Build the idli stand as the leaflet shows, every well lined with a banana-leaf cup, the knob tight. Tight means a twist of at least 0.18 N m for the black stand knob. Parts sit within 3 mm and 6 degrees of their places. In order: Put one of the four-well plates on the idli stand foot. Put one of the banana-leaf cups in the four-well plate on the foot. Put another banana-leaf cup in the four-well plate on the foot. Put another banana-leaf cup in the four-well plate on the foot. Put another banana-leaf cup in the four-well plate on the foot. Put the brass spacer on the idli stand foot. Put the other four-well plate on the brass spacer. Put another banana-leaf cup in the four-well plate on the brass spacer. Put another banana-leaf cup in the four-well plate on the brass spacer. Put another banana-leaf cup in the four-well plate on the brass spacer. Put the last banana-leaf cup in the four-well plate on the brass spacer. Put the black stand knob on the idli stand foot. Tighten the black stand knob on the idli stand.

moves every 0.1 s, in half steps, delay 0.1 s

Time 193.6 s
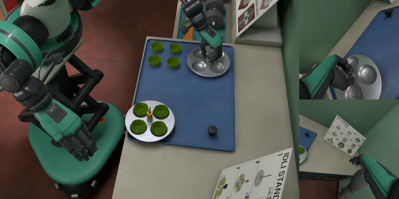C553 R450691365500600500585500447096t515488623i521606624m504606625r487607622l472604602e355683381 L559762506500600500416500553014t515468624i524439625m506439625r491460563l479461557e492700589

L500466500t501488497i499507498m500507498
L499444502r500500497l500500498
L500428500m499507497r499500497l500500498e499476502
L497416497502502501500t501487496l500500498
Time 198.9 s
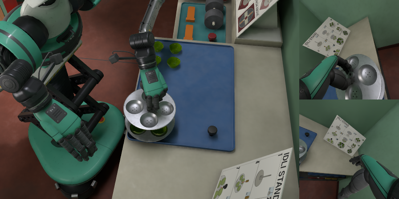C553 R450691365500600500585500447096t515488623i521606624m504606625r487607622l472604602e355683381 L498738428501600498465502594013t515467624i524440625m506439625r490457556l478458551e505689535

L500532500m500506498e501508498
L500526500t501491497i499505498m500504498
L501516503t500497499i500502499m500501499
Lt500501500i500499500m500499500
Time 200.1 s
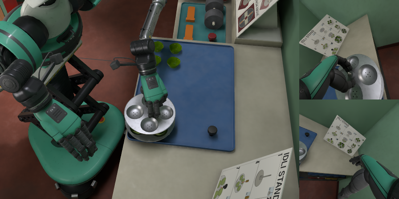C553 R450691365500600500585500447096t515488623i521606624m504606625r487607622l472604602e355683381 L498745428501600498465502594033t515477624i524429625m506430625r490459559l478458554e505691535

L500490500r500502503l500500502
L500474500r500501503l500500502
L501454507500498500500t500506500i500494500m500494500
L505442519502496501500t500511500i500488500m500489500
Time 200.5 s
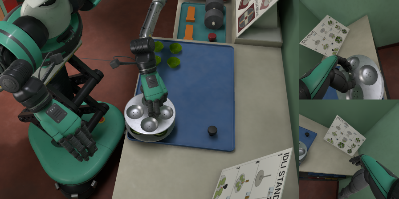C553 R450691365500600500585500447096t515488623i521606624m504606625r487607622l472604602e355683381 L498743428501600498465502594034t515478624i524429625m506429625r490461564l478460558e505690535

L514450545502492501500t500514500i500486500m500486500r500499501l501501501e500472541
L525468575500490500500r500499501
L532486596500490500500r500499501
L533496603502490501500m500499500
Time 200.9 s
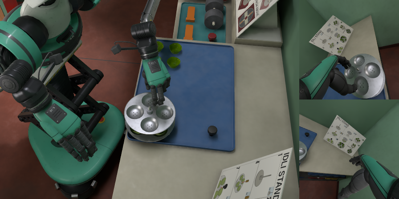C553 R450691365500600500585500447096t515488623i521606624m504606625r487607622l472604602e355683381 L501733437501600498460502592061t515491624i524415626m506415625r490460565l479461560e505685545

L533500603502488501500e486502602
L533502603502488501500
L533502603502488501500
L533500603502490501500
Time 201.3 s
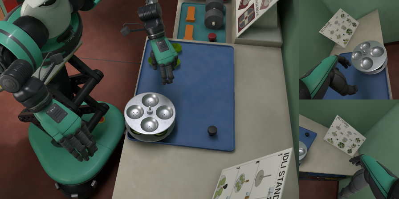C553 R450691365500600500585500447096t515488623i521606624m504606625r487607622l472604602e355684381 L509732459501600499452502588064t515493624i524414625m506414625r490460566l479461560e502687567

L535500603502490501500
L536500602502488501500
L536500602502488501500
L534502601501490503500
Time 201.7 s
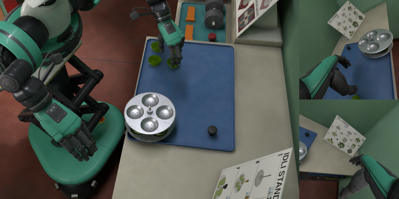C553 R450691365500600500585500447096t515488623i521606624m504606625r487607622l472604602e355684381 L516732482501600499445501583064t515493624i524414625m506414625r490460566l479461560e493691587

L528524588501490503500
L524554568502488501500
L515578541502490501500
L506588518
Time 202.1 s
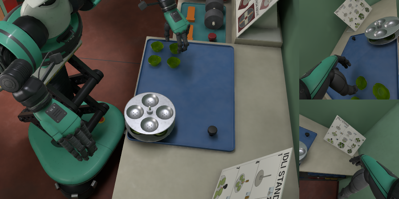C553 R450691365500600500585500447096t515488623i521606624m504606625r487607622l472604602e355684381 L523740502500600499437500578064t515493624i524414625m506414625r490460566l479461560e480696602

L501578503
L500562500
L500538500
L500514500
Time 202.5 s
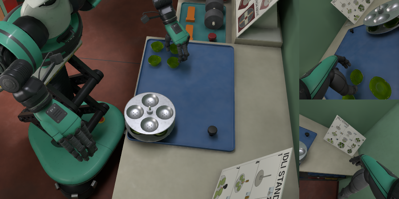C553 R450691365500600500585500447096t515488623i521606624m504606625r487607622l472604602e355684381 L523756503499600500437500577064t515493624i524414625m506414625r490460566l479461560e480698602

hold
hold
L497512497e503496499
L493524495e507494494
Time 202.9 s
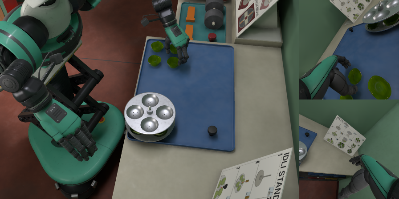C553 R450691365500600500585500447096t515488623i521606624m504606625r487607622l472604602e355683381 L523757503500600500436500577064t515493624i524414625m506414625r490460566l479461560e480698602

L495524496e503502497
L498522499t500496500i500502500m500503500e503506499
L500514500t500494500i500505500m500505500
L502504501m500505500
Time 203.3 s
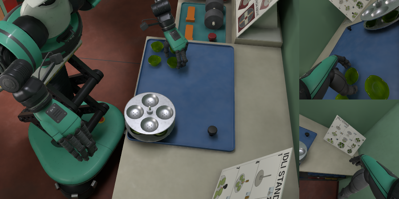C553 R450691365500600500585500447096t515488623i521606624m504606625r487607622l472604602e355684381 L522762503500600500437500577061t515491624i524415625m506415625r490460566l479461560e481699601

Lt500495500i500505500m500505500
Lt500496500i500505500m500505500
Lt500501500i500501500m500501500
Lt500499500l500500499
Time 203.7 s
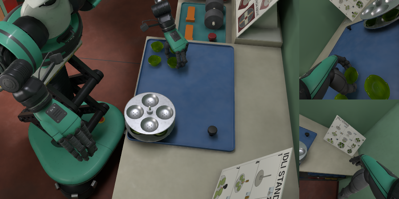C553 R450691365500600500585500447096t515488623i521606624m504606625r487607622l472604602e355684381 L522762503500600500437500577052t515487624i524421626m506421626r490460566l479461560e481699601

L500498500t500499500i500499500r500500499
L498480499t500498500i500501500m500501500l500500498
L498458499r500500499
L499436502
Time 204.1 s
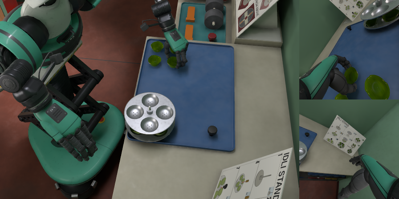C553 R450691365500600500585500447096t515488623i521606624m504606625r487607622l472604602e355684381 L522760502500600500436500577052t515487624i524420626m506420626r490460565l479461558e481698601

L498416499t500498500
L496402494
L495398485500498500500
L489410459500496500500
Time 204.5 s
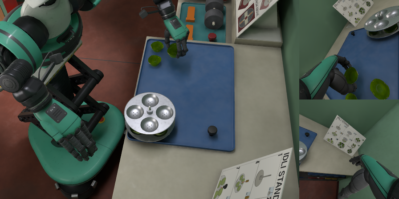C553 R450691365500600500585500447096t515488623i521606624m504606625r487607622l472604602e355684381 L522744502500600500436500577052t515487624i524420626m506420626r490460565l479461558e480696602

L481428431502496501500e554464442
L474456411502496501500
L472482402500496500500
L470496396500496500500
